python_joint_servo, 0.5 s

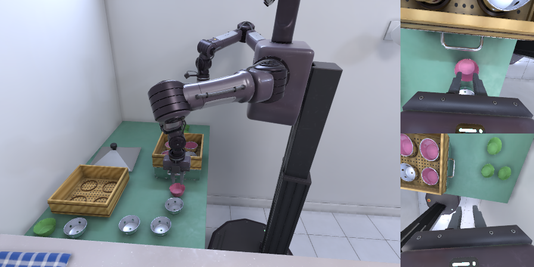R joints 121 52 -122 121 -74 12 125, 414 -225 287, 1 0 -100, 50 -87 0, 25. L joints 87 46 -126 109 -54 -14 75, 377 210 70, 0 0 -100, -97 -26 0, 26. Torso joints 846. Base. Camera 65 900 715, 26 -84 -47, -95 -32 3
right.servo_j([2.115, 0.913, -2.134, 2.107, -1.299, 0.210, 2.183])
right.gripper.move(0.025)
left.servo_j([1.512, 0.794, -2.199, 1.901, -0.939, -0.246, 1.303])
left.gripper.move(0.026)
torso.move(0.846)
base.move(0.000, 0.000, 0.000)

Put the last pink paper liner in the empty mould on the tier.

right.servo_j([2.112, 0.913, -2.136, 2.106, -1.296, 0.207, 2.183])
left.servo_j([1.398, 0.776, -2.152, 1.814, -0.907, -0.281, 1.243])
torso.move(0.847)
